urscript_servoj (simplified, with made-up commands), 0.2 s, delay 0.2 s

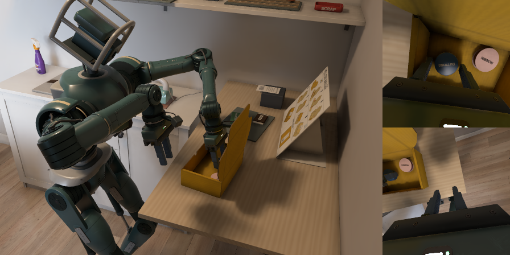R joints 124 50 -98 129 -76 89 -98, 366 -169 1097, 26 -2 -97, -8 -100 0, 30. L joints 105 29 -112 104 -94 67 -113, 486 90 944, 24 -4 -97, -14 -99 0, 65. Torso joints 390. Base. Camera 692 -993 1726, -25 83 -51, 95 30 3
right: servoj([2.1696, 0.8709, -1.7106, 2.2465, -1.3349, 1.5512, -1.7137])
right: rq_move(184)
left: servoj([1.8281, 0.5069, -1.9476, 1.8132, -1.6440, 1.1737, -1.9657])
left: rq_move(103)
set_torso([0.390])
set_base([0.000, 0.000, 0.0000])

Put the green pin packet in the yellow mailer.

right: servoj([2.1690, 0.8682, -1.7113, 2.2461, -1.3358, 1.5508, -1.7119])
left: servoj([1.9588, 0.6090, -1.8830, 1.8573, -1.5125, 1.2869, -2.0441])
set_base([0.000, 0.000, -0.0001])
